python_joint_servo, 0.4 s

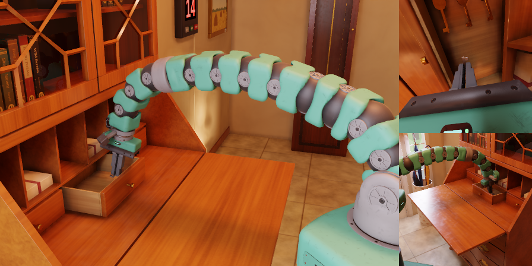R joints -13 25 -11 7 9 22 77, 701 393 61, 16 16 -97, 69 69 23, 5. Torso joints 298. Camera -434 693 604, 83 -43 -34, -46 -89 0
arm.servo_j([-0.234, 0.428, -0.192, 0.122, 0.163, 0.376, 1.346])
arm.gripper.move(0.005)
torso.move(0.298)

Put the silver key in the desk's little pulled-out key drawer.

arm.servo_j([-0.268, 0.469, -0.169, 0.082, 0.094, 0.410, 1.365])
arm.gripper.move(0.000)
